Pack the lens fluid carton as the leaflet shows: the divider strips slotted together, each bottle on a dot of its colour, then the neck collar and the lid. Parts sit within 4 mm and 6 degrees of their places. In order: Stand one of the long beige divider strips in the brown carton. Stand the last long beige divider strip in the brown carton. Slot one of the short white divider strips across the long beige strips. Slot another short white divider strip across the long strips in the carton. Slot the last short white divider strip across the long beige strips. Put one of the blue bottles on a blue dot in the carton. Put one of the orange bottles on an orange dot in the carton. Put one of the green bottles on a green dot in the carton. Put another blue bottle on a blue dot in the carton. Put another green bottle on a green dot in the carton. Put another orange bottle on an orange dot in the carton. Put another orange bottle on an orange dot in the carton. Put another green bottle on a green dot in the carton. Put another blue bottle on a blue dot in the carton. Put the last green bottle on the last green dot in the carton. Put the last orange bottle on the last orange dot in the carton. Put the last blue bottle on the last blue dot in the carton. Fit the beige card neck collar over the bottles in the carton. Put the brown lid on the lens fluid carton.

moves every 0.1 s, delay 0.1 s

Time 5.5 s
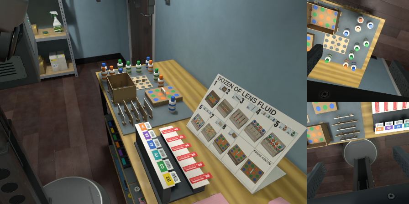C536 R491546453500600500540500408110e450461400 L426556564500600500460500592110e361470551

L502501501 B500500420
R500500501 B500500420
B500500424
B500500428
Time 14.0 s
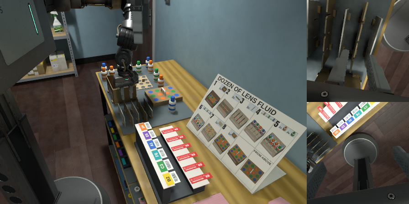C536 R491546388500600500490500400110e427461359 L467652469500600500407500463030e474548520

L500514500
hold
L499501500
hold
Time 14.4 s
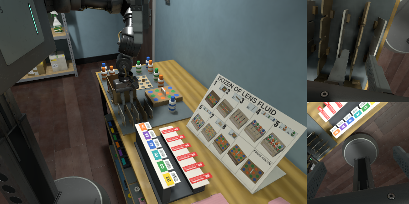C536 R491546388500600500490500400110e427461359 L467658469500600500407500463030e474554520

hold
hold
L501504500500500500486
L501509500
L500520500
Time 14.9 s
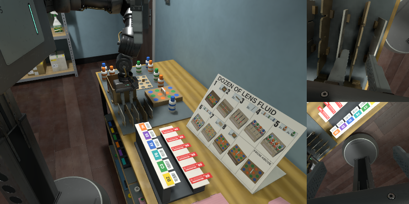C536 R491546388500600500490500400110e427461359 L467659470500600500407500463029e473554520

L500528500
L500532500
L500529500
L500520500
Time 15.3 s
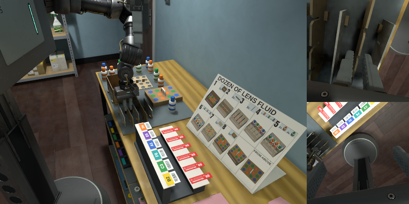C536 R491546388500600500490500400110e427461359 L467669470500600500407500463016e472561519

L500512500e500506496
hold
hold
hold
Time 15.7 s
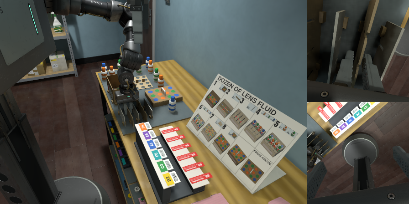C536 R491546388500600500490500400110e427461359 L467674470500600500407500463016e472565517

L500500500500500500484
hold
hold
hold
hold
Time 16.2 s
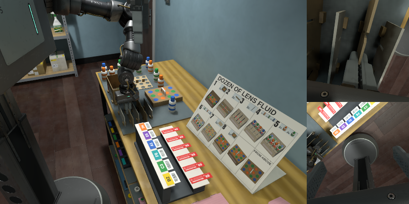C536 R491546388500600500490500400110e427461359 L467674470500600500407500463003e472565517

hold
L500493500
L500483500
L500465501
L498450504
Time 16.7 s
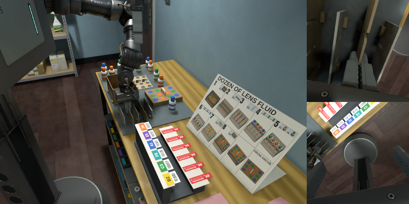C536 R491546388500600500490500400110e427461359 L467671470500600500407500463003e472563518

L493441516500498500500
L487441531501496500500
L481451547501495501500e476459549
L476464557500494501500e463468559
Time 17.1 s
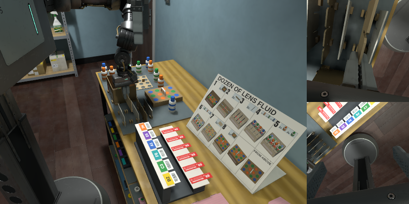C536 R491546387500600500490500400110e427461359 L465650475501600500408501461003e471548527

L473480563500493501500e448489568
L473492564500492500500e436504566
L474499563501492500500
L475501561501493500500
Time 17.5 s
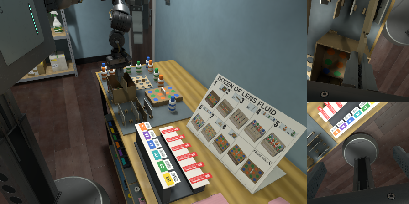C536 R491546388500600500490500400110e427461359 L456640499500600499412500453003e453541552

L478506551500494501500
L483512538500496500500
L490514522501498500500
L497512510501499500500
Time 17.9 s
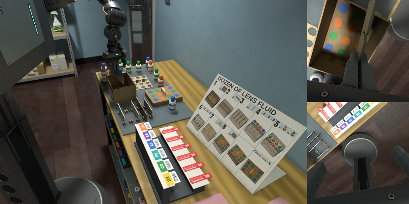C536 R490546388500600500490500400110e427461359 L448642520500600499416500446003e428543569

L500508503
hold
hold
hold
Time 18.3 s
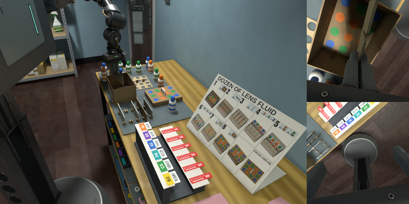C536 R491546388500600500490500400110e427461359 L447646522500600500417500445003e426545570

hold
hold
L501502499
L501505498
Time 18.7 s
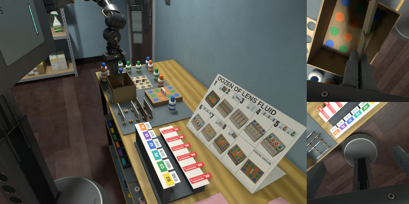C536 R491546388500600500490500400110e427461359 L447646522500600500416500445003e426545570

L500510499
L500514500
L500517500500503500500
L500518500500507500500
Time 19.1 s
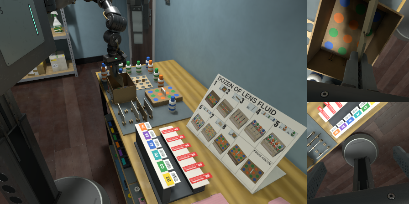C536 R491546388500600500490500400110e427461359 L447649522500600500416500445003e427546569

L500518500500512500500
L500518500499514499500
L500517499499511499500
L499515499500507500500
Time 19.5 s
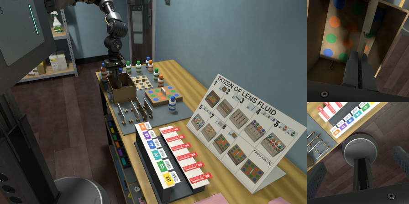C536 R491546388500600500490500400110e427461359 L447657522500600500410500457003e429550568

L500510500
L500506500500501500500
hold
hold
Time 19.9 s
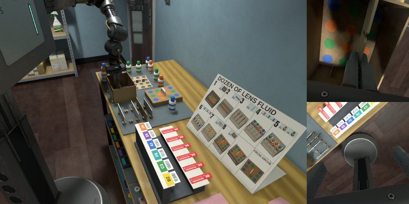C536 R491546388500600500490500400110e427461359 L447661522500600500407500463003e431552567

hold
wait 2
L500500501500501500500
L500501501
L500502500
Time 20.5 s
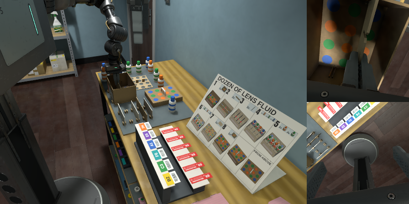C536 R491546388500600500490500400110e427461359 L447662522500600500407500463003e431552567

L500503500
L500504500
L500504500
L500500500
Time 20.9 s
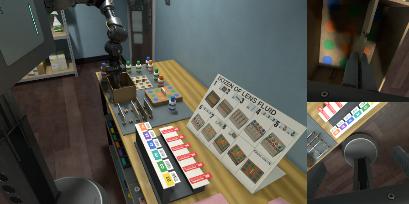C536 R491546388500600500490500400110e427461359 L447663522500600500407500464003e431553567

hold
L500499500
hold
hold
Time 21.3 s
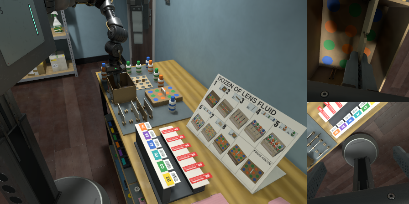C536 R491546388500600500490500400110e427461359 L447663522500600500407500464003e431553567

hold
hold
L499499499
hold
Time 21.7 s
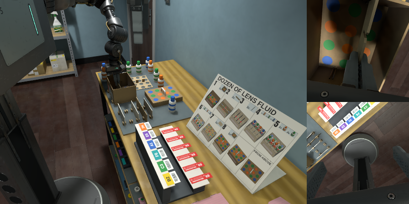C536 R491546388500600500490500400110e427461359 L447663522500600500407500464003e431553567

L499498500e496503501
L500498500500499500500e495503502
L500500500e497503501
L500501500e499502500
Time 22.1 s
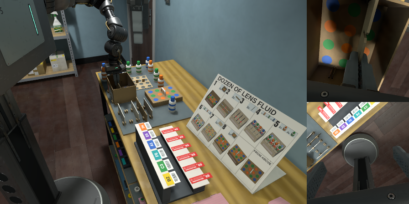C536 R491546388500600500490500400110e427461359 L447662522500600500407500463003e430553567

L500503500
L500503500
L500503500
L500499500
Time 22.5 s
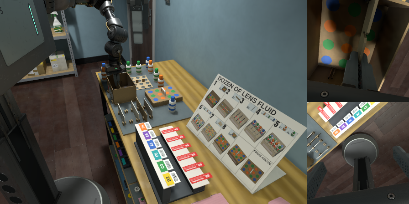C536 R491546388500600500490500400110e427461359 L447663522500600500407500463003e430554567

hold
L500499500
hold
hold
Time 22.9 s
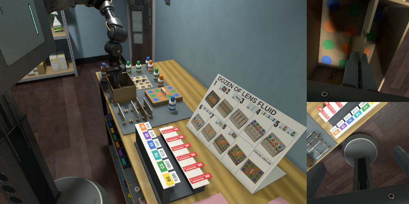C536 R491546388500600500490500400110e427461359 L447663522500600500407500463003e429554567

hold
hold
L500499500
hold
L500498500500501500500
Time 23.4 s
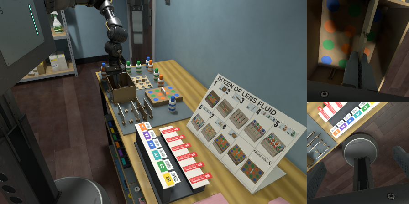C536 R491546388500600500490500400110e427461359 L447663522500600500407500463003e429554567

hold
L500501499
L500504500
L500505500
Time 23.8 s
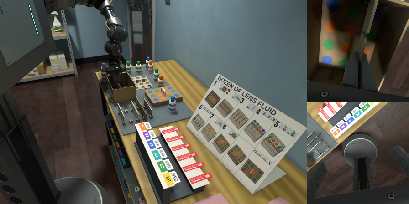C536 R491546388500600500490500400110e427461359 L447662522500600500407500464003e429554567

L500504500
hold
hold
hold
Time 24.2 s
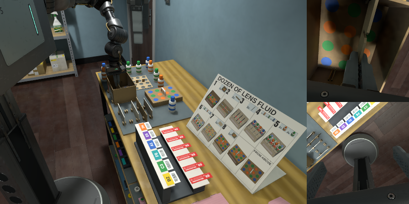C536 R491546388500600500490500400110e427461359 L447664522500600500407500464003e430555567

L500502500
L500505500
L500511500
L500516500
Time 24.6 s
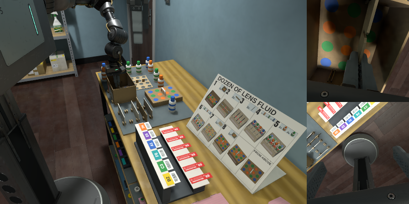C536 R491546388500600500490500400110e427461359 L447665522500600500407500464003e430555567

L499518500
L499517500
L500512499
L500506499
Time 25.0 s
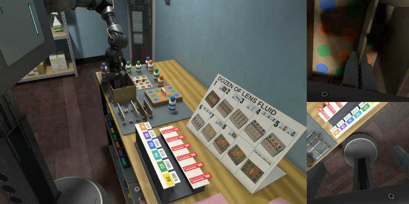C536 R491546388500600500490500400110e427461359 L447672522500600500407500464003e432559565

L500502500
hold
hold
hold
L500501500500500500514
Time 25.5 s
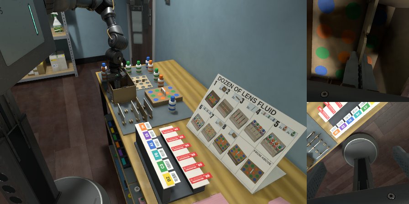C536 R491546388500600500490500400110e427461359 L447673522500600500407500464003e432560565

L500501500500500500510
hold
hold
hold
hold
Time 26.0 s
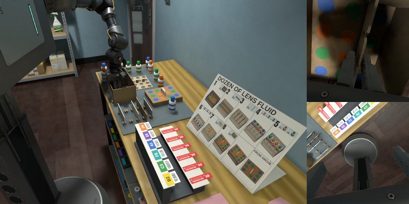C536 R491546388500600500490500400110e427461359 L447673522500600500407500464013e432560565

L500498500
L500493500
L500486500
L500470500
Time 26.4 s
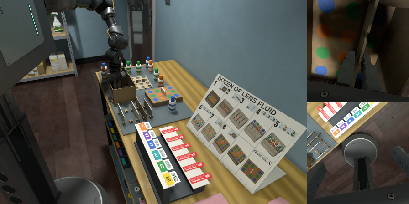C536 R491546388500600500490500400110e427461359 L447672522500600500407500464013e432559565

L499457499
L499456500
L500463499
L505478494
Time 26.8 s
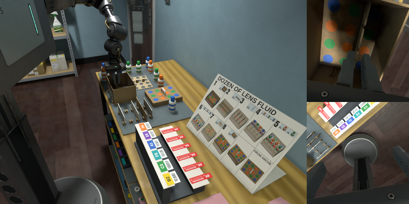C536 R491546388500600500490500400110e427461359 L447658522500600500407500464013e427552569

L511490487e518495493
L522498475
L531499464501500500518
L538500454
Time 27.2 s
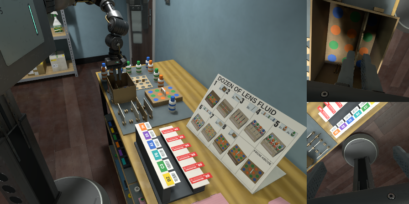C536 R490546388500600500490500400110e427462359 L451652517500600500407500464013e433550566

L540500451
L541500450
L541499450
L540499451e542500452
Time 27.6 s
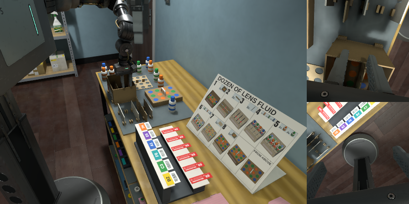C536 R491546388500600500490500400110e427462359 L466652499500600500407500464031e454552550

L538501454499499500500e535501453
L533507462e526504461
L523513472500500500500
L513514484
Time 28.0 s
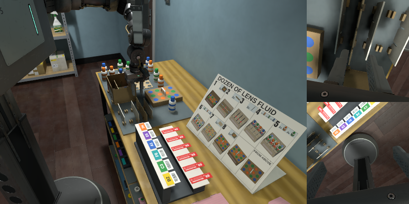C536 R491546388500600500490500400110e427461359 L480653480500600500407500463031e468553531

L505511494
L501507500
hold
hold
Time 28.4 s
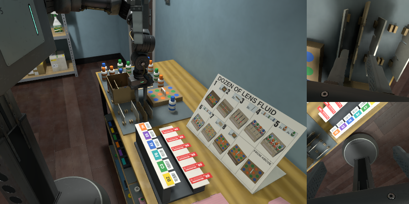C536 R491546388500600500490500400110e427461359 L484658476500600500407500463031e470557526

hold
L500503499500500500485
L500509499
L499519500
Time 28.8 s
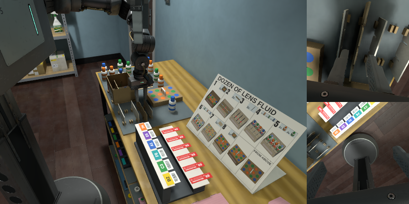C536 R491546388500600500490500400110e427461359 L484658476500600500407500463031e470557526

L499527500
L499531500
L500528500
L500520500
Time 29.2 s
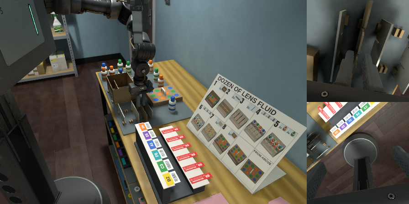C536 R491546388500600500490500400110e427461359 L484668476499600500407500463016e470563524

L500511500
L500505500
hold
hold
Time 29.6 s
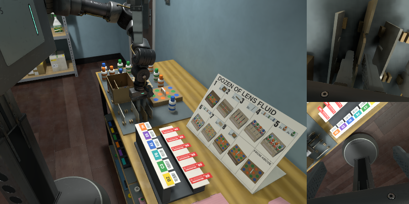C536 R491546388500600500490500400110e427461359 L484674476500600500407500463016e469567522

L500499500500500500485
hold
hold
hold
hold
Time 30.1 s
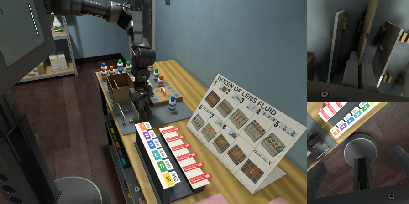C536 R491546388500600500490500400110e427461359 L484674476500600500407500463003e469567523

hold
L500493500
L500484500
L499465501
L497450504
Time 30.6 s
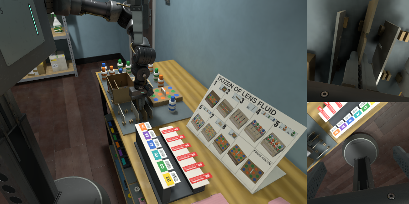C536 R491546388500600500490500400110e427461359 L484671476500600500407500463003e469565523

L492440515500498500500
L483441528500496500500e485459536
L475451543500494501500e473463547
L469462554500493501500
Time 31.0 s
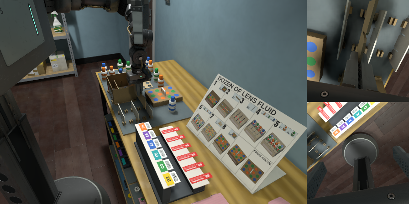C536 R491546388500600500490500400110e427461359 L481650481501600500408501461003e467552533

L466479560500493501500
L465492560500493500500
L466499559500493501500
L467501557501493501500
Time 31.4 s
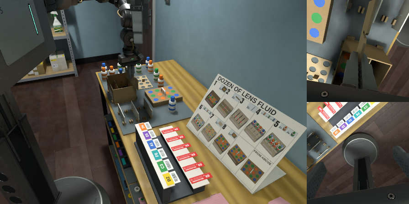C536 R491546388500600500490500400110e427461359 L469640504501600499412500453003e449544555

L472506548501494500500
L478512537501496500500
L488514521500498500500
L496513510500499500500
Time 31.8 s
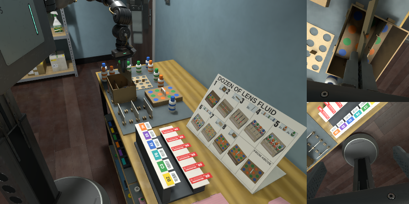C536 R490546388500600500490500400110e427461359 L458642523500600500416500446003e429545568

L500508502
hold
hold
hold
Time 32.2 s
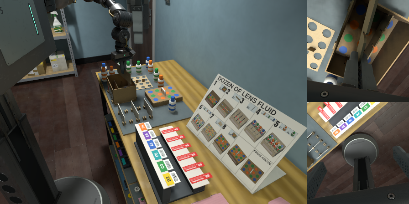C536 R491546388500600500490500400110e427461359 L457645526500600500416500445003e427546569

hold
L499502500
L499505501
L499510501
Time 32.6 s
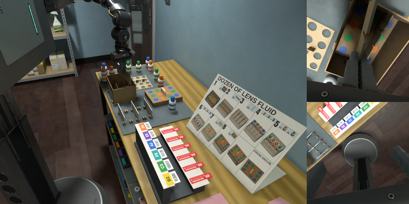C536 R491546388500600500490500400110e427461359 L457646526500600500416500445003e427546569

L500515500
L500518500500503500500
L499518500500507500500e507505496
L499518500500512500500
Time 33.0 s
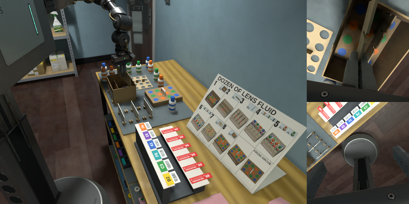C536 R491546388500600500490500400110e427461359 L457651526500600500416500446003e429548569

L500518499500514499500
L500517500500511500500
L500515500500507500500
L500510500
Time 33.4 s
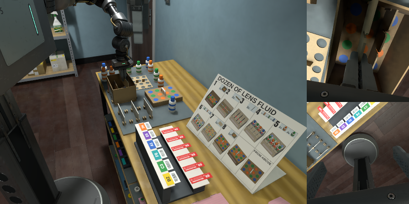C536 R491546388500600500490500400110e427461359 L457658526500600500408500460003e431551567

L500506500
hold
hold
hold
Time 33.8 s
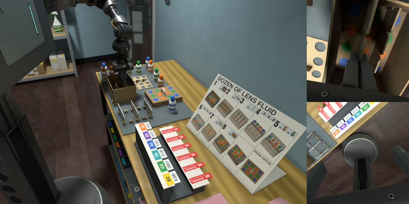C536 R491546388500600500490500400110e427461359 L457661526500600500407500463003e432552566

L500500499500501500500
hold
hold
L500502500
L500503500
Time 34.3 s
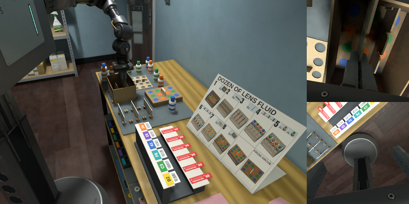C536 R491546388500600500490500400110e427461359 L457661526500600500407500464003e432552566

L500503500
L500503500
L500503500
hold
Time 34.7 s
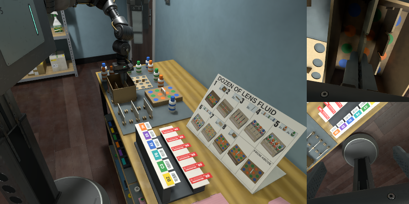C536 R491546388500600500490500400110e427461359 L457663526500600500407500464003e432553566

L500501499
hold
hold
hold
L499502500
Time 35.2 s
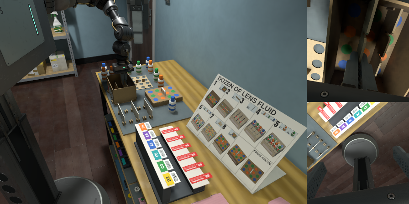C536 R491546388500600500490500400110e427461359 L457663526500600500407500464003e433553566

L499506500
L500512500
L500516500
L500518500
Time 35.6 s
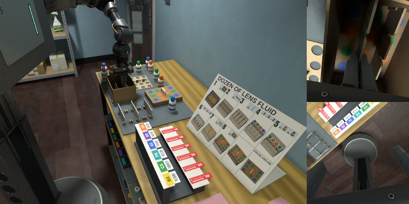C536 R491546388500600500490500400110e427461359 L457667526500600500407500464003e433555565

L500517500
L500511500
L500506500
hold
